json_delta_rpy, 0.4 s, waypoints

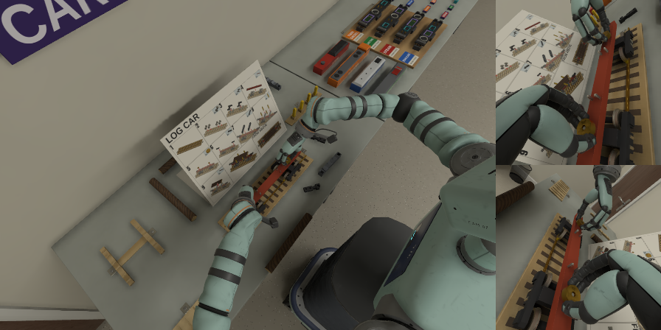R 491 -98 934, 3 7 -100, 31 95 8, 17, tips 11 23 104, 20 52 105, 5 54 104. L 492 102 933, 6 -6 -100, -69 72 -8, 17, tips 13 -24 104, 21 -54 106, 5 -53 105. Base. Camera 269 315 1711, 35 -35 -87, -76 -65 -4

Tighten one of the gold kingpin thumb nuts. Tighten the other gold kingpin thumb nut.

{"right": {"position": {"x": 1.1, "y": 1.2, "z": -1.6}, "rotation": {"roll": 0.2, "pitch": 0.4, "yaw": -43.9}, "grip": 0.03, "thumb": {"thumb_x": 5.0, "thumb_y": 13.0, "thumb_z": -4.0}, "index": {"index_x": -1.0, "index_y": -4.0, "index_z": -2.0}, "middle": {"middle_x": -0.2, "middle_y": -5.5, "middle_z": -1.9}}, "left": {"position": {"x": 0.6, "y": -0.6, "z": -1.4}, "rotation": {"roll": -0.2, "pitch": -0.1, "yaw": -42.5}, "grip": 0.02, "thumb": {"thumb_x": -1.0, "thumb_y": -6.0, "thumb_z": -1.0}, "index": {"index_x": -1.0, "index_y": 4.2, "index_z": -1.2}, "middle": {"middle_x": 0.9, "middle_y": 3.2, "middle_z": -1.1}}, "base": {"forward": 0.1, "left": -0.2, "turn_left": 0.0}}
